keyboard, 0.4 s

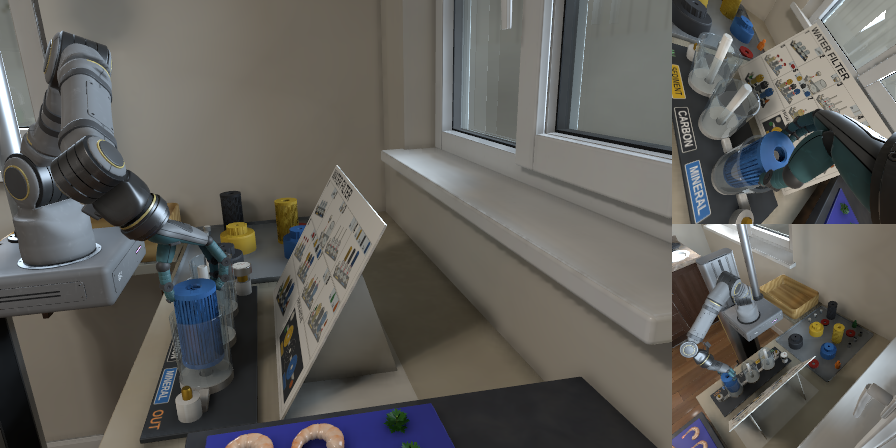R -219 285 657, 1 100 -1, 78 0 62, 53, tips 12 6 105, 18 72 105, 3 72 106. Base. Camera 449, -2 29 96, 100 5 0

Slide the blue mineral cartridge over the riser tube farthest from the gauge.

> f15 s1 x14
